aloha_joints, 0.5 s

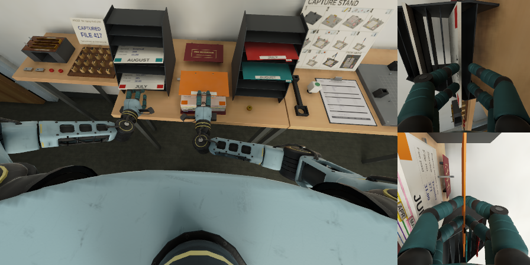R joints 30 17 -86 93 -62 -78 100, 498 8 124, 100 3 2, -2 0 100, 0, tips 19 -5 131, 19 7 131, -19 6 131, -19 -6 130. L joints 55 68 -109 112 -42 -60 126, 515 307 80, 96 6 -28, -28 -2 -96, 12, tips 19 14 131, 19 -14 132, -19 -15 131, -19 14 131. Torso joints 699. Base. Head 4 67. Camera 111 5 615, 39 2 -92, 6 -100 0
[0.962, 1.179, -1.894, 1.949, -0.730, -1.044, 2.201, 0.11, 0.019, 0.014, 0.131, 0.019, -0.014, 0.132, -0.019, -0.015, 0.131, -0.019, 0.014, 0.131, 0.520, 0.292, -1.493, 1.627, -1.081, -1.360, 1.742, 0.00, 0.019, -0.005, 0.131, 0.019, 0.007, 0.131, -0.019, 0.006, 0.131, -0.019, -0.006, 0.130, 0.699, 0.000, 0.000, 0.000, 0.063, 1.166]

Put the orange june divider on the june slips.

[0.961, 1.177, -1.893, 1.948, -0.729, -1.045, 2.200, 0.11, 0.019, 0.014, 0.131, 0.019, -0.013, 0.131, -0.019, -0.014, 0.131, -0.019, 0.014, 0.130, 0.513, 0.292, -1.503, 1.598, -1.096, -1.346, 1.770, 0.00, 0.019, 0.010, 0.123, 0.019, -0.019, 0.115, -0.019, -0.019, 0.115, -0.019, 0.017, 0.115, 0.699, 0.000, 0.000, 0.000, 0.063, 1.166]
